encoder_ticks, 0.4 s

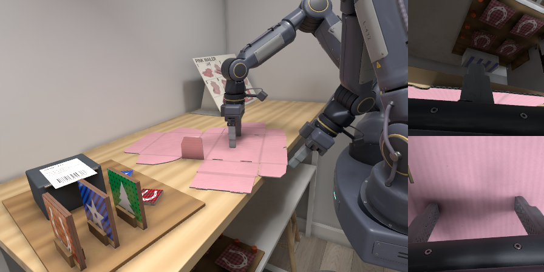R joints -11 41 16 92 -34 61 35, 480 -61 15, 1 0 -100, -15 99 0, 100. L joints -54 37 11 139 -81 50 145, 285 18 -12, 57 9 -82, -15 99 0, 0. Torso joints 435. Base. Camera 227 693 303, 42 -85 -33, -91 -42 -6
1924,2520,2229,3093,1665,2739,2449,100,1430,2466,2173,3631,1128,2613,3693,0,435,0,0,2048

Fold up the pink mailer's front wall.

1927,2531,2223,3100,1659,2724,2453,100,1450,2443,2166,3623,1134,2608,3649,0,434,0,0,2048
